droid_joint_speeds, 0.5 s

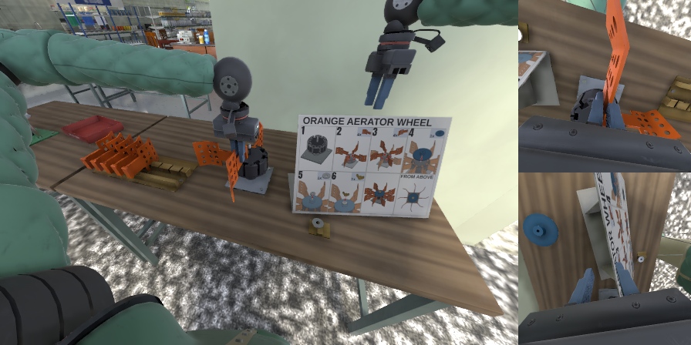R joints 125 38 -109 102 -57 94 -45, 709 -147 298, -14 -4 -99, -96 -25 15, 40. L joints 122 56 -108 136 108 -84 -103, 524 200 167, 0 1 -100, -2 100 1, 7. Torso joints 509. Base. Camera 142 25 476, 72 21 -66, 28 -96 0

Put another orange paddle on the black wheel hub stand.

[0.00, 0.00, 0.00, 0.00, 0.00, 0.00, 0.00, 0.64, -0.01, -0.01, -0.04, 0.01, -0.04, 0.03, -0.02, 1.00, -0.002, 0.000, 0.000, 0.000]
